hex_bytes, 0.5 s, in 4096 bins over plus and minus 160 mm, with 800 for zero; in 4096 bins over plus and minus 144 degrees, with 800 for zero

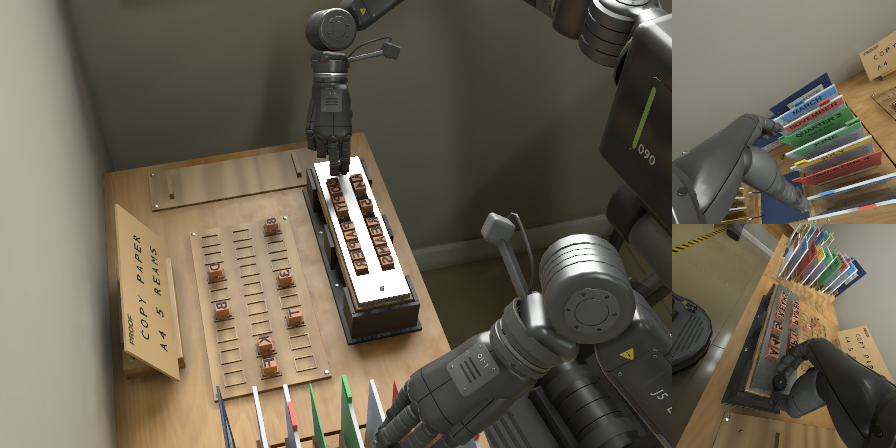R 10 920 964, 0 100 0, 0 0 -100, 30, tips 15 24 125, 24 69 126, 6 69 126, -10 41 61, -22 40 56. L 105 691 344, 1 100 0, 93 -1 37, 96, tips 15 12 123, 21 -106 124, 4 -106 125, -13 -107 122, -28 -104 102. Base. Camera 1015, 0 75 66, 100 -1 0

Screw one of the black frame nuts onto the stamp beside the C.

7F88058008048005E9AE38008008008008008008008008008017E98208047F98248018047FE800800800000800800800800800800800800800800800800800800800800800800
